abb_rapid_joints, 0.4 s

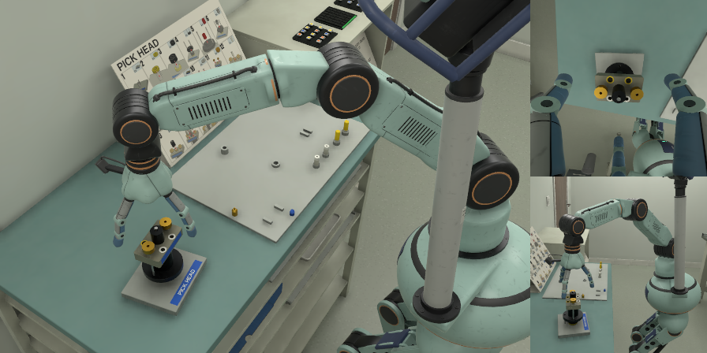R joints -54 41 56 -7 78 151, 370 504 200, 0 0 -100, -10 -99 0, 142, tips 0 -79 148, 68 39 148, -68 39 148. Torso joints 258. Base. Camera -285 889 1041, 49 -52 -70, -72 -69 1
MoveAbsJ [-54.1,40.8,55.7,-7.1,78.3,151.2], vmax, fine, tool0;
g_MoveTo 141.6;
Set_thumb [0.0,-79.3,147.6];
Set_index [68.1,39.3,147.8];
Set_middle [-67.9,39.3,147.7];
Set_torso [258.3];
Set_base [0.0,0.0,0.0];

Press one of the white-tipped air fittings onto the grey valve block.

MoveAbsJ [-54.1,40.6,54.8,-7.1,79.3,151.1], vmax, fine, tool0;
g_MoveTo 139.3;
Set_thumb [0.0,-75.9,147.7];
Set_index [65.8,37.8,147.0];
Set_middle [-65.6,37.8,146.9];
Set_base [0.1,-0.2,0.0];
